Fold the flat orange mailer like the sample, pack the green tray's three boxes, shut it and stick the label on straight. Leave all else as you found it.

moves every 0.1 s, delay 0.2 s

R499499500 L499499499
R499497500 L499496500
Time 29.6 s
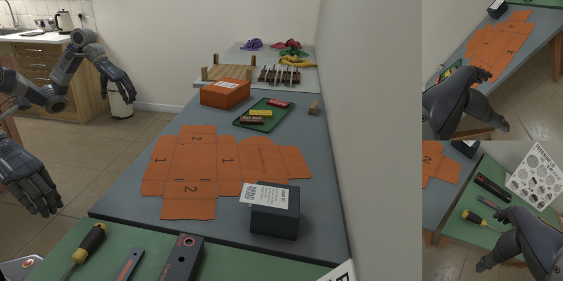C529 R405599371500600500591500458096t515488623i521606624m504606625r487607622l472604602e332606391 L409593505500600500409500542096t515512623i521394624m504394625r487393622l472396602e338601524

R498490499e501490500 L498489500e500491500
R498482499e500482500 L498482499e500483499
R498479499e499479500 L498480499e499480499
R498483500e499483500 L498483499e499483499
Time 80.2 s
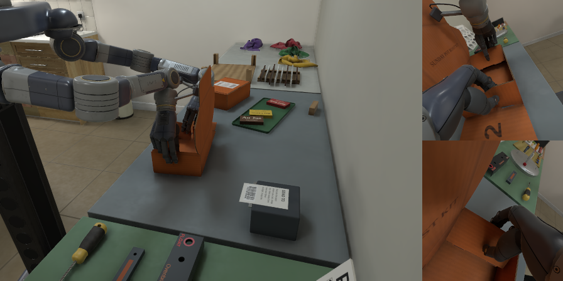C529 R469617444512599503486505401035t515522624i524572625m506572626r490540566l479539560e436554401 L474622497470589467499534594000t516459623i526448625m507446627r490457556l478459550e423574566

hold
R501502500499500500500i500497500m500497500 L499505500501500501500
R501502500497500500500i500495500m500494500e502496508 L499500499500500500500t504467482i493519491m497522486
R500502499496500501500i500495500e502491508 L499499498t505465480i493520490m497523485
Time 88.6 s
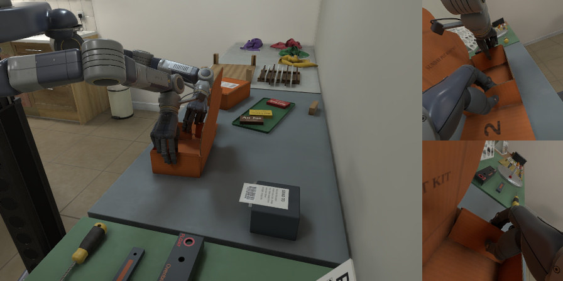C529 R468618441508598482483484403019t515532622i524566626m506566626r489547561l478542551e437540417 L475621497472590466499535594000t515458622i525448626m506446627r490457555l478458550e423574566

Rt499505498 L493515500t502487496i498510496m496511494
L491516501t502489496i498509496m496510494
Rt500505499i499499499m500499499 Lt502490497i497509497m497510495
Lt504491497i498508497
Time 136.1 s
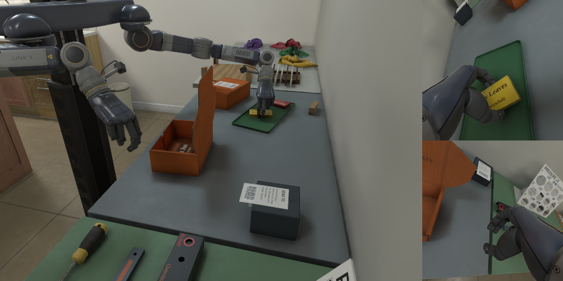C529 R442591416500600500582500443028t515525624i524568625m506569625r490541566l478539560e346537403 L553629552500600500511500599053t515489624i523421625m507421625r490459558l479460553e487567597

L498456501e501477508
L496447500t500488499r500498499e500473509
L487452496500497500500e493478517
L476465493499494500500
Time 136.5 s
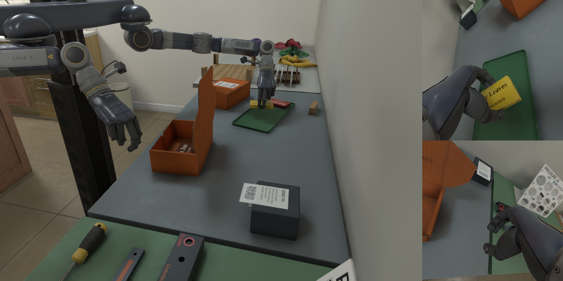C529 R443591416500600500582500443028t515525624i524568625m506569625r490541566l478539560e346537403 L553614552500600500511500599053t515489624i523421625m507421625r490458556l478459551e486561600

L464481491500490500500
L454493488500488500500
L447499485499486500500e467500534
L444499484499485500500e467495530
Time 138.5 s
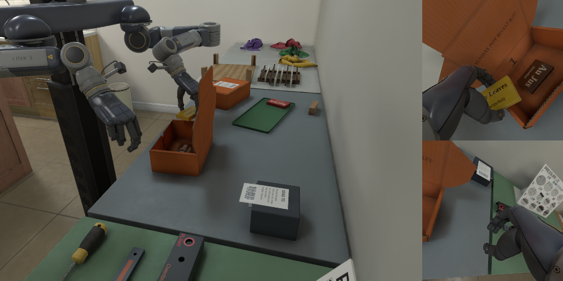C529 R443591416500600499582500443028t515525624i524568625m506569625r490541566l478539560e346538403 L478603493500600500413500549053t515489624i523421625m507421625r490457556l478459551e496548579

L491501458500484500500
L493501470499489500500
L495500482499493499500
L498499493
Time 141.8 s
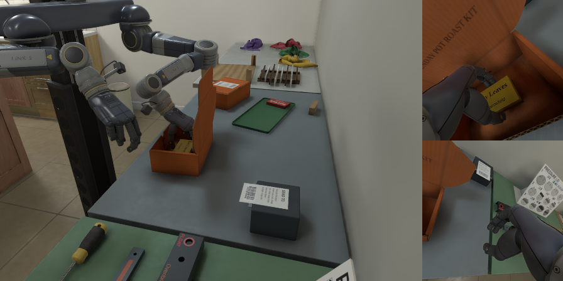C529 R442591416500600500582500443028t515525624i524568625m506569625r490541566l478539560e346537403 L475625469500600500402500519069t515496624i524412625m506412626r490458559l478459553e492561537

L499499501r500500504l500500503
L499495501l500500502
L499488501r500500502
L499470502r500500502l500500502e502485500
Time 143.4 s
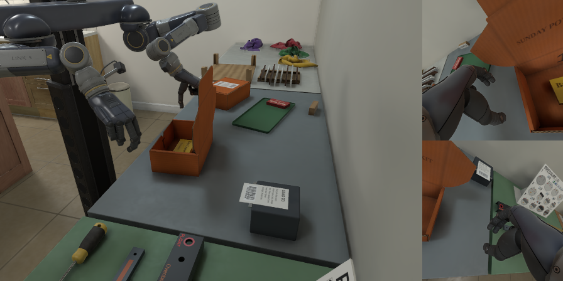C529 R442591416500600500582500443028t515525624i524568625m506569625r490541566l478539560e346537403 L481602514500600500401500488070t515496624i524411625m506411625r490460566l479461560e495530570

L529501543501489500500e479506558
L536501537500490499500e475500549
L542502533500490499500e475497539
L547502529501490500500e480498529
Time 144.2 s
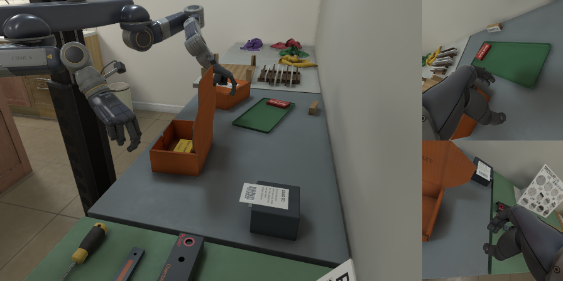C529 R442591416500600500582500443028t515525624i524568625m506569625r490541566l478539560e346537403 L513604547499600500409499458070t515496624i524411625m506411625r490460566l479461560e478535611

L550503525500490499500e503506498
L550503525500491499500e507506493
L551502525500491499500e509506491
L551502525500490499500e511509489
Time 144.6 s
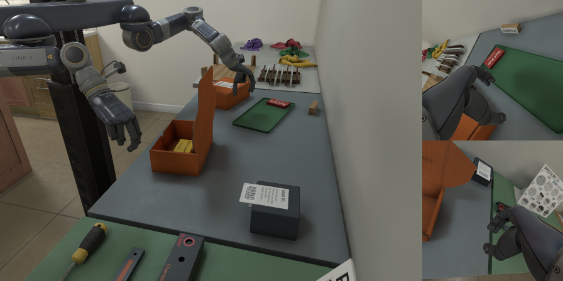C529 R442591416500600500582500443028t515525624i524568625m506569625r490541566l478539560e346537403 L536605559499600500416500445070t515496624i524411625m506411625r490460566l479461560e477536613

L550503525500490500500e514510484
L550503524500491499500e516509480
L549502524500491499500
L544502521500491499500
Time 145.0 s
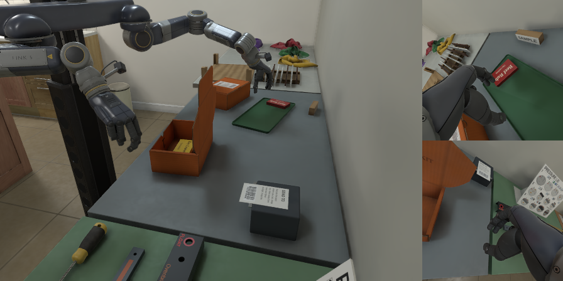C529 R442591416500600500582500443028t515525624i524568625m506569625r490541566l478539560e346537403 L559607571499600500425499433070t515496624i524411625m506411625r490460566l479461560e482540608

L537502517500493499500
L527501511501495499500
L516500506501497499500
L507499501
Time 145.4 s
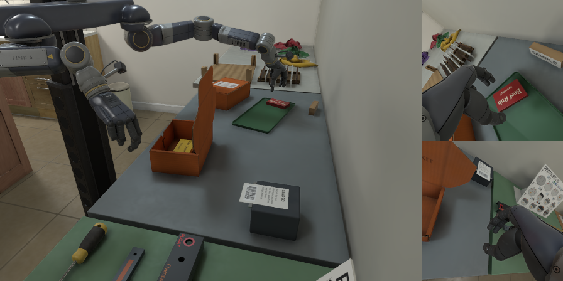C529 R443591416500600499582500443028t515525624i524568625m506569625r490541566l478539560e346537403 L577608581499600500434499425070t515496624i524411625m506411625r490460566l479461560e489545598

hold
hold
hold
hold
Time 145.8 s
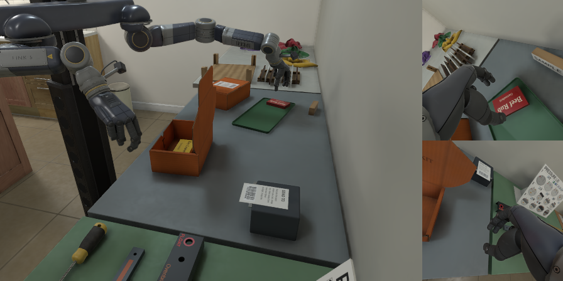C529 R442591416500600500582500443028t515525624i524568625m506569625r490541566l478539560e346537403 L580608582500600500435500424070t515496624i524411625m506411625r490460566l479461560e491546594

hold
L498499499
L498499498
hold
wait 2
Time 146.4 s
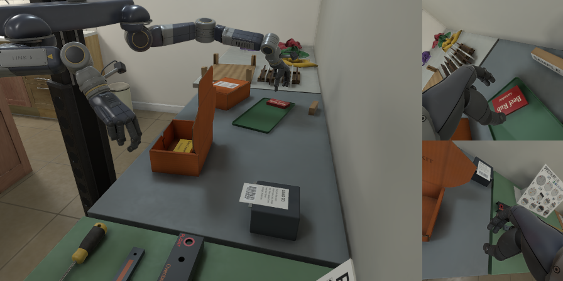C529 R442591416500600500582500443028t515525624i524568625m506569625r490541566l478539560e346537403 L580608582500600501435500424070t515496624i524411625m506411625r490460566l479461560e491546594

L498516501
L498533501499499500500e502514495
L499536500
L500529500
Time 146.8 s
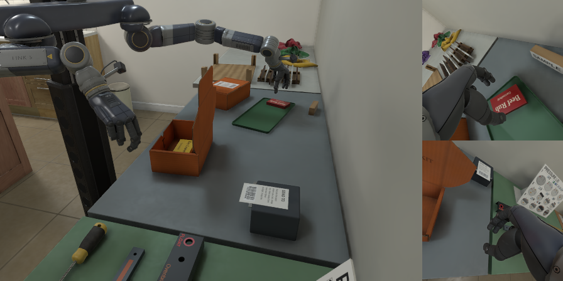C529 R442591416500600500582500443028t515525624i524568625m506569625r490541566l478539560e346537403 L580615582500600500436500423070t515496624i524411625m506411625r490460566l479461560e491549593

L499523500
L498517500
L498509500
hold
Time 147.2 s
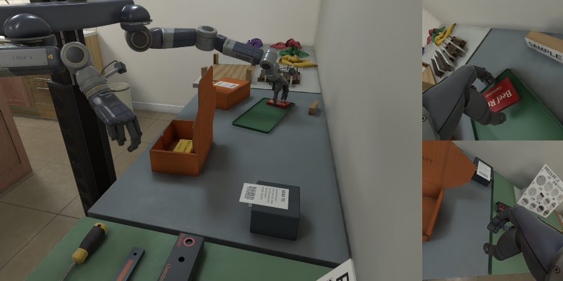C529 R443591416500600500582500443028t515525624i524568625m506569625r490541566l478539560e346537403 L580626582500600500436499423070t515496624i524411625m506411625r490460566l479461560e492554591

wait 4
L499499501
hold
L498499501
hold
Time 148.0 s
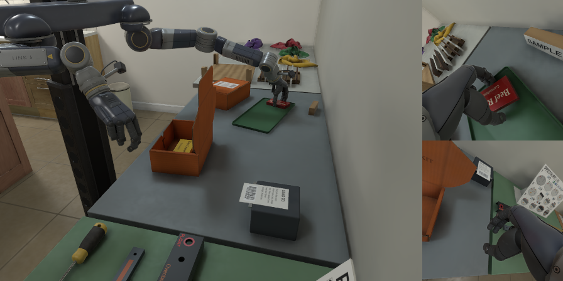C529 R442591416500600500582500443028t515525624i524568625m506569625r490541566l478539560e346537403 L580627582500600500436500423070t515496624i524411625m506411625r490460566l479461560e492556591

hold
Lt500496500i500505500m500504500
Lt500495500i500506500m500505500
Lm500505500
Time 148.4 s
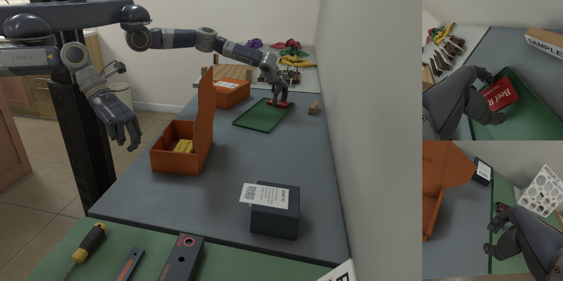C529 R442591416500600500582500443028t515525624i524568625m506569625r490541566l478539560e346537403 L580627582500600500436500423070t515496624i524411625m506411625r490460566l479461560e491556591

Lt500495500i500506500m500505500
Lt500496500i500505500m500505500
Lt500496500i500505500m500505500
Lt500501500i500500501m500505500
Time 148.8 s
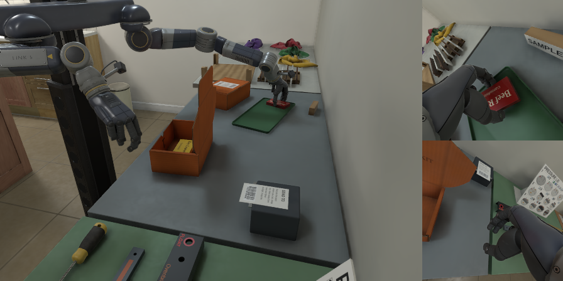C529 R443591416500600500582500443028t515525624i524568625m506569625r490541566l478539560e346537403 L580627582500600500436500423058t515490624i524418625m506417626r490460566l479461560e491556591

Lt500498500i500501500m500501500
Lt501492500i500503500m500502499r500500499l500499499
Lt501487499i499506499m500504499r500500497l500500497
Lt501487499l501500497
L499501500t500488499i499507499m500506499r500500497l501500497
L499504500t500488499m500507499r500500497l501499497
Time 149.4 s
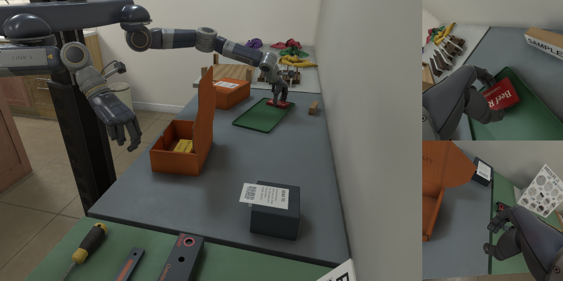C529 R442591416500600500582500443028t515525624i524568625m506569625r490541566l478539560e346537403 L580627582500600500436500423054t515489624i524420625m506420625r490460564l479461558e491556591

hold
Lm500506499r500500497l500500498
Lr499500497l500500498
hold
L498501500
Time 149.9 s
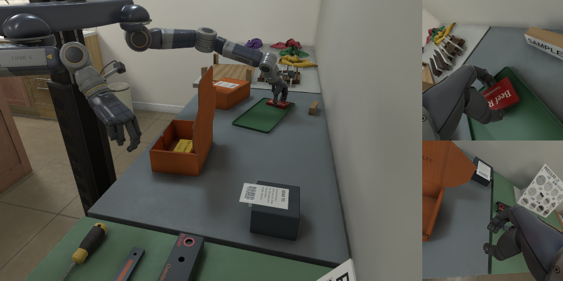C529 R442591416500600500582500443028t515525624i524568625m506569625r490541566l478539560e346537403 L580628582500600500436500423053t515488624i523421625m506420625r491460560l479460554e492556591

L498490500r500499498l500499498
L499475500
L499457500e501477504
L496447500e498470506
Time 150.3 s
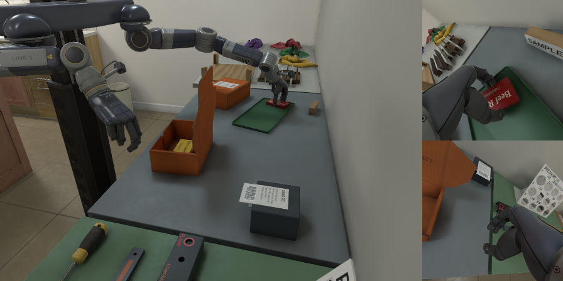C529 R443591416500600500582500443028t515525624i524568625m506569625r490541566l478539560e346537403 L580626582500600500436500423053t515488624i523421625m506420625r490460558l479460553e491556592

L488451495501502500500i500506500r500498499l500499499
L477464489500504500500
L464480482500506500500
L454493478500508500500e483485525
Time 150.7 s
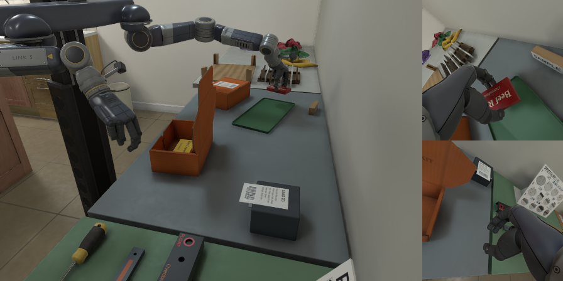C529 R442591416500600499582500443028t515525624i524568625m506569625r490541566l478539560e346537403 L578607581500600500435500424053t515488624i523421625m506420625r490459556l478459551e490544596

L448498475500510500500
L446500474500510501500
L447500473499510501500e488493514
L447500473499510501500e490492510
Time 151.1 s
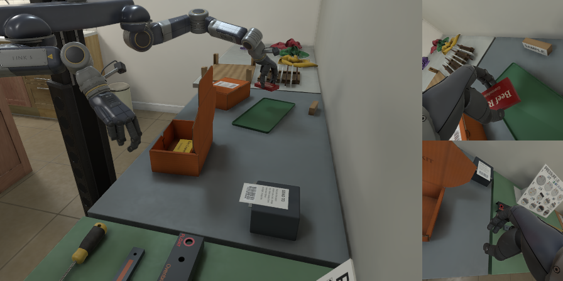C529 R443591416500600500582500443028t515525624i524568625m506569625r490541566l478539560e346537403 L560602571501600501426501432053t515488624i524421626m506420625r490457556l478458550e482538607

L447500474500510501500e493494506
L447500473500509501500e496496504
L448499473499509500500e499497500
L448500473499510500500e502498496
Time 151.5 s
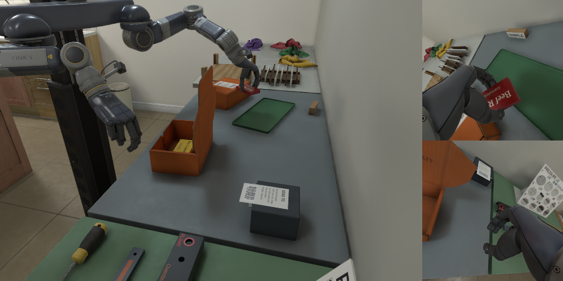C529 R442591416500600500582500443028t515525624i524568625m506569625r490541566l478539560e346537403 L537602559500600501417501444053t515488624i524421626m506420625r490457556l478458550e477534612

L447500473500510501500e506498493
L447500473500510501500e511500486
L448500473500510501500e515500481
L450500471500510501500e521504474
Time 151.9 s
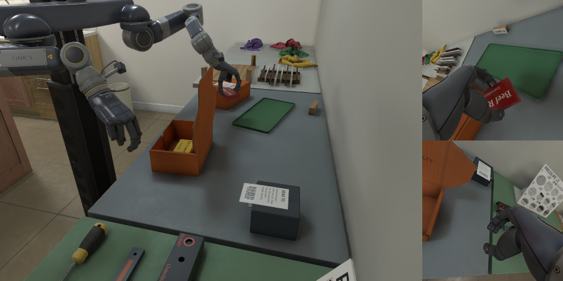C529 R442591416500600500582500443028t515525624i524568625m506569625r490541566l478539560e346537403 L514601547501600500410501457053t515488624i524421626m506420625r490457556l478458550e477533611

L455500468499510501500
L460501464499510501500e527506453
L467502459500510501500e526500442
L474502454500511500500e519489435
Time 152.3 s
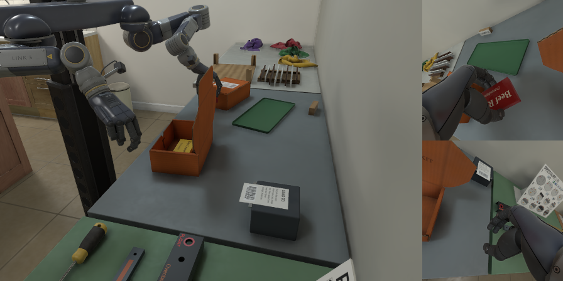C529 R442591416500600500582500443028t515525624i524568625m506569625r490541566l478539560e346537403 L493601534501600500404501471053t515488624i524421626m506420625r490457556l478458550e486534600

L480501450500511500500e512491436
L485501446500511501500e507498442
L489502444500511501500
L490501444499512500500
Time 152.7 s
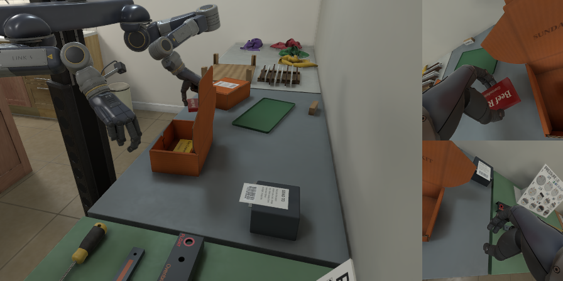C529 R442591416500600500582500443028t515525624i524568625m506569625r490541566l478539560e346537403 L481602514501600500401501487053t515488624i524421626m506420625r490457556l478458550e495532573

L490501445499512500500e496506455
L491502446499511500500e493504458
L492501451499510500500e491504463
L493501458499509500500e492504471
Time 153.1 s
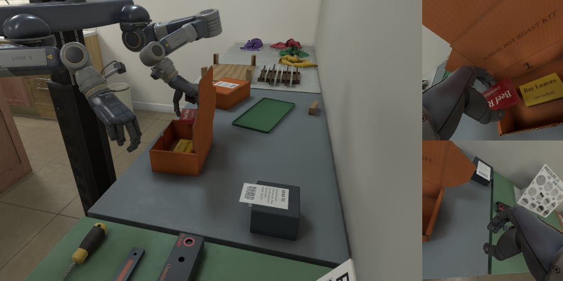C529 R442591416500600500582500443028t515525624i524568625m506569625r490541566l478539560e346537403 L477603489500600500400500505053t515488624i524421626m506420625r490457556l478458550e495534550

L495500471499506500500
L497500483499504500500
L499500493
R500499502 L499500499
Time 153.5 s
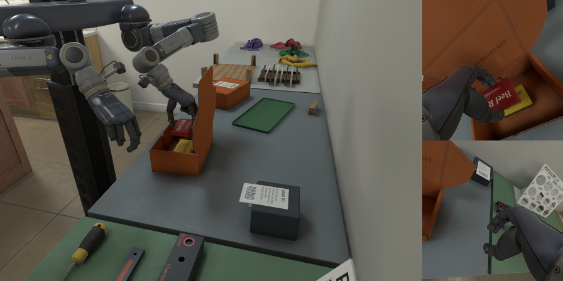C529 R442591416500600500582500443028t515525624i524568625m506569625r490541566l478539560e346537403 L474604470500600500402500517053t515488624i524421626m506420625r490457556l478458550e492536537

hold
hold
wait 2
L501499502
L501499503
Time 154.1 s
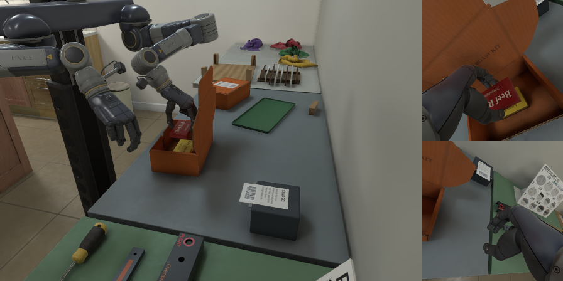C529 R442591416500600500582500443028t515525624i524568625m506569625r490541566l478539560e346537403 L474604467500600500402500519053t515488624i524421626m506420625r490457556l478458550e492536535

hold
hold
hold
L500516501
L500531501e500515495
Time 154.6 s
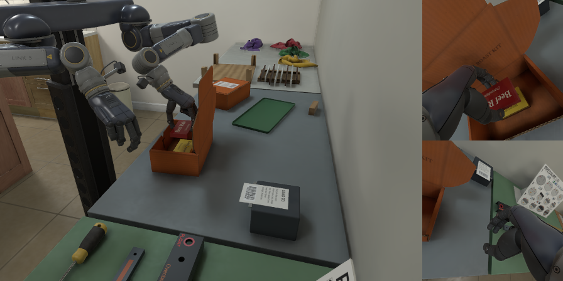C529 R442591416500600500582500443028t515525624i524568625m506569625r490541566l478539560e346537403 L474604468500600500402500519053t515488624i524421626m506420625r490457556l478458550e492536536

L499532502
L499524501
L499518501
L500513502
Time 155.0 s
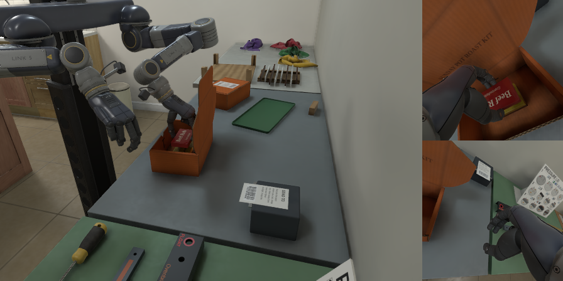C529 R442591416500600500582500443028t515525624i524568625m506569625r490541566l478539560e346537403 L474616468500600500402500519053t515488624i524421626m506420625r490457556l478458550e492543534

L500507502
hold
hold
L500502501501500500500
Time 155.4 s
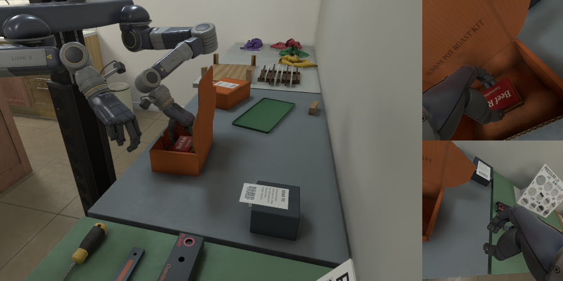C529 R442591416500600500582499443028t515525624i524568625m506569625r490541566l478539560e346537403 L474620468500600499402500519053t515488624i524421626m506420625r490457556l478458550e492545533

hold
hold
L500499501
hold
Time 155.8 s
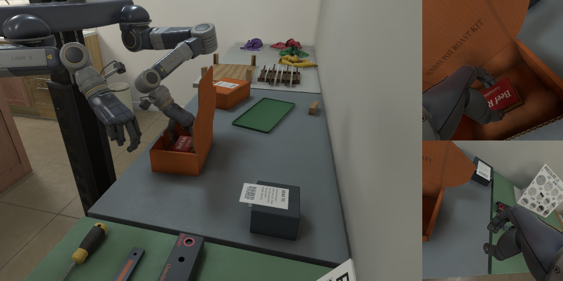C529 R442591416500600500582500443028t515525624i524568625m506569625r490541566l478539560e346537403 L474620468500600500402500519053t514489624i524421626m506420625r490457556l478458550e492545533

hold
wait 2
Lt502488499
hold
hold
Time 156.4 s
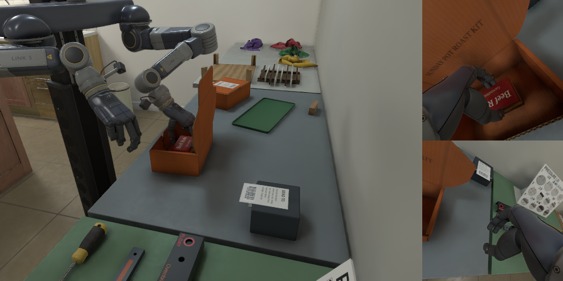C529 R442591416500600500582500443028t515525624i524568625m506569625r490541566l478539560e346537403 L474620468500600500402500519053t515489624i524421626m506420625r490457556l478458550e492545533

Lm499505499
Lt501494500i500503500m500502500
Lt500501500i500499500m501500500
Lt500502500i500498500m500498500
Lt500503500i500497500m500497500
Lt500503500i500496500m500496500
Lt500508500i500491500m500491500r500501502l500501502
Li500490500m500491500r500501504l500501503
Lr500503505l501502506
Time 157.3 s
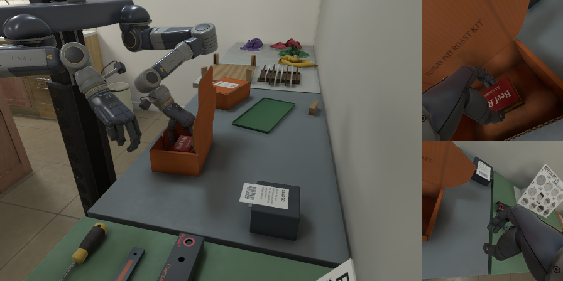C529 R442591416500600500582500443028t515525624i524568625m506569625r490541566l478539560e346537403 L474620468500600500402500519060t515492624i524417626m507417625r490457556l478458550e492545533

Lr500501506l500501504
hold
Lr500500504l500500502
L499498502
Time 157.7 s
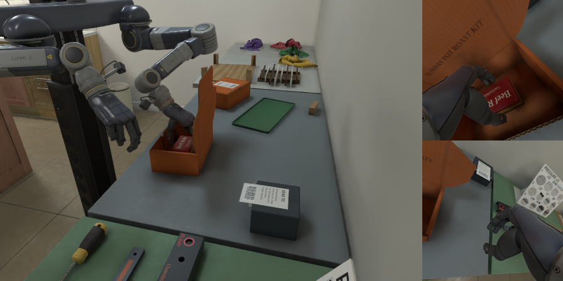C529 R442591416500600500582500443028t515525624i524568625m506569625r490541566l478539560e346537403 L474620468500600500402500519076t515499624i524408626m507408625r490460561l478460556e492545533

L498484503r500500502
L497462505l500500502
R504499505 L495455514500504500500e504474517
R510498510 L494461528500510500500r500500501e508472533
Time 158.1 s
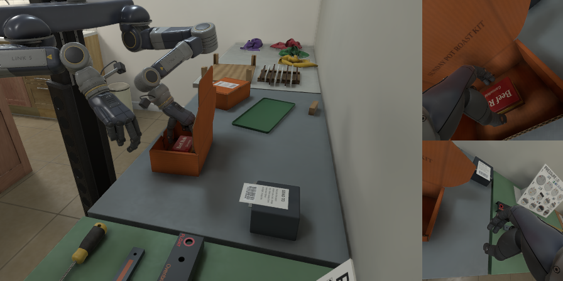C529 R442591416500600500582500443028t515525624i524568625m506569625r490541566l478539560e346537403 L474617468500600500402500519076t515499624i524408626m507408625r490460565l478460557e492544533

R516497514 L495468540500515500500l501501501e509476547
R519497517 L495473547500517501500e508479559
R518497516500499500500 L494477546500517501500
R515497514 L493481541500515500500
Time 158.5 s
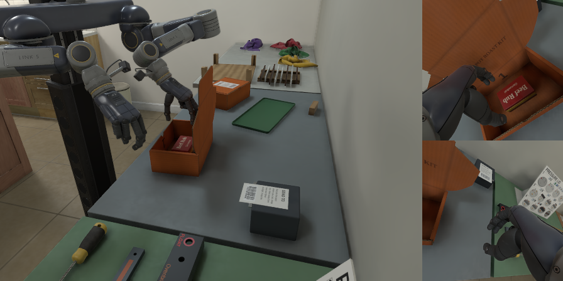C529 R446591419500600500582500443028t515525624i524568625m506569625r490541566l478539560e352536402 L472600479501600500405501532076t515499624i524408626m507408625r490460566l478460559e494533547

R511498510 L494485531500512500500e500509546
R507498507 L497489521500508500500e500515534
R504499504 L499495511501504500500e500509518
L499498504e500502505
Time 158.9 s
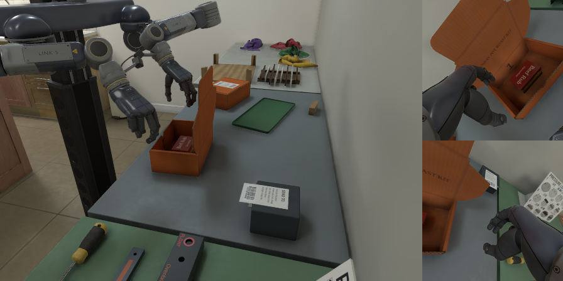C529 R453590425500600500583500444028t515525624i524568625m506569625r490541566l478539560e362536401 L469591496500600500415501553076t515499624i524408626m507408625r490460566l479461560e495530571

R499500500
hold
L499500501
hold
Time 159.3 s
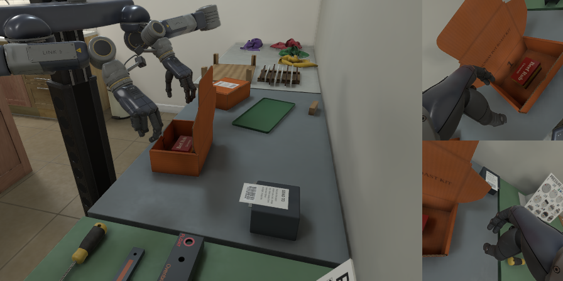C529 R455590426500600500583500444028t515525624i524568625m506569625r490541566l478539560e363535401 L469590499500600500417500556076t515499624i524408626m507408625r490460566l479461560e495532576

hold
R500499502
hold
hold
